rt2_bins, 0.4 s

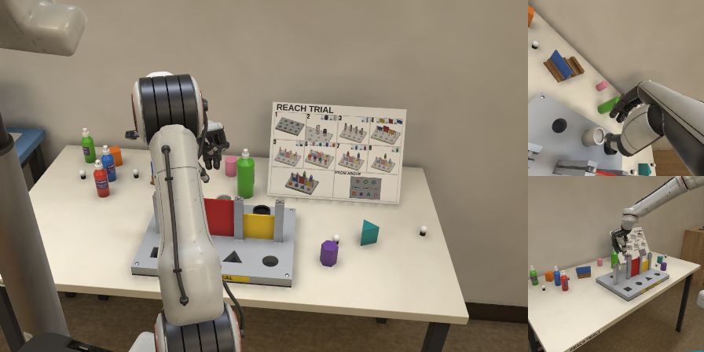R 702 257 954, 10 -29 -95, 100 5 9, 37, tips 21 38 177, 33 96 178, 9 96 178, -14 57 94, -30 56 85. Base. Camera -398 -234 1736, 80 24 -56, 30 -95 2

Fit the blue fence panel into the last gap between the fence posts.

0 127 129 128 128 128 128 186 128 128 128 128 128 128 128 128 128 128 128 128 128 128 128 163 158 128
